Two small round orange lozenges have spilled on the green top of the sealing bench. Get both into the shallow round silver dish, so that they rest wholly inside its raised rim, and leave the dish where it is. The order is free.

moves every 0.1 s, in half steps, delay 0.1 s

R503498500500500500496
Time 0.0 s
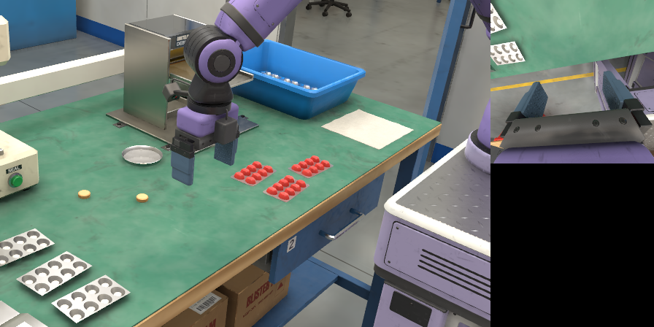C527 R494625485500600500563500577094e568507511

R499502507
R492508517500500500490
R478520534
R467530551500500500488
R460540567
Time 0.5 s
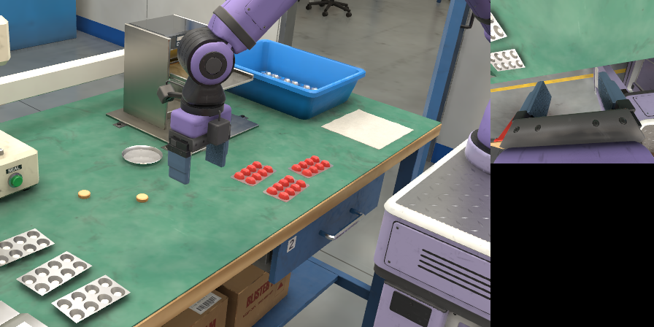C527 R489630492501600500563500577068e564511515

R454544573500500503489
R452548576
R454546573500500500488
R453548574
R453548574
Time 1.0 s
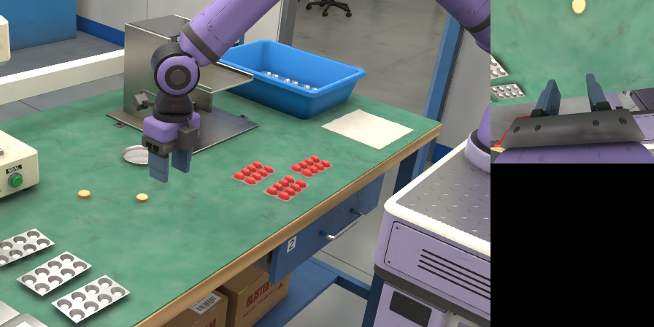C527 R477641510500600500563500578045e555520523

R456550571
R460550564
R465550556
R474546544
R485538524
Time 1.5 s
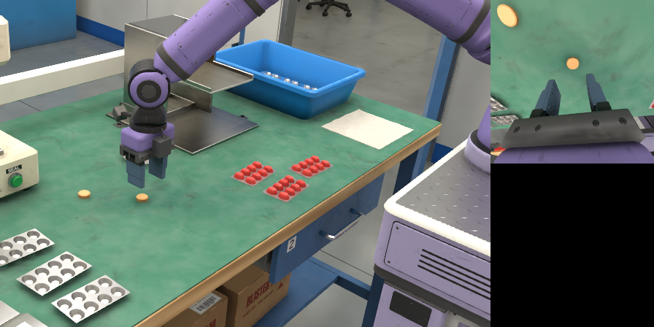C527 R465657528501600500563500578045e544539534

R493528513
R499516504
R501504501
hold
hold
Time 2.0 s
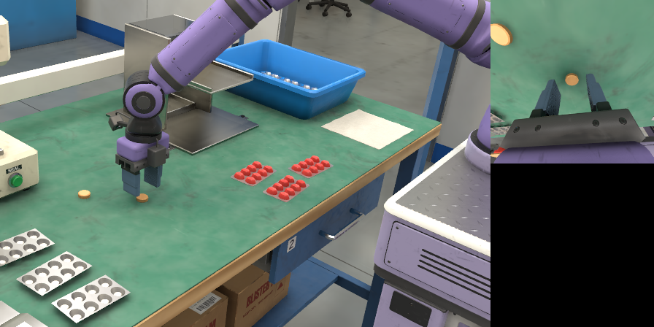C527 R464661530500600500563500577045e542542535

hold
hold
hold
R504494499
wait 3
R500504500
R496512501500500500494
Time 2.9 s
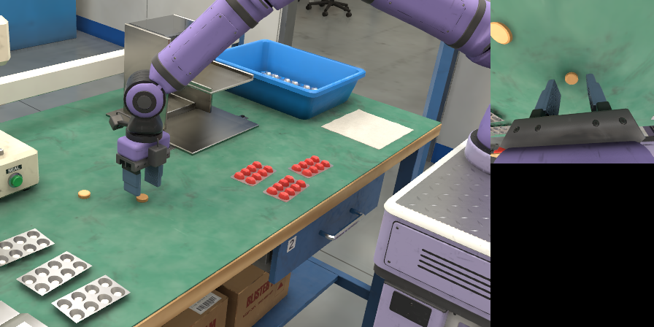C527 R464661530500600500563500577045e542542535

R496518501
R499518501500500500490
R499516501
R501512501500500503486
R503508500
